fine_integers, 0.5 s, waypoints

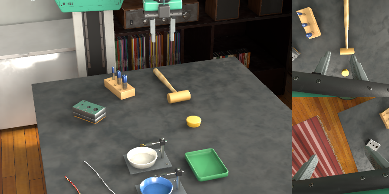R 568 -207 337, 0 0 -100, 0 100 0, 110. L 588 228 197, 0 0 -100, -2 100 0, 46. Camera 1962 69 764, -87 7 -49, 9 100 -2
56768,-20750,33704,-22,-31396,13,11000,58802,22835,19735,329,-31402,-61,4563

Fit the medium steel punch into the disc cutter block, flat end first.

56756,-20798,33716,-20,-31410,3,11000,54627,9820,12481,850,-31361,-102,2963
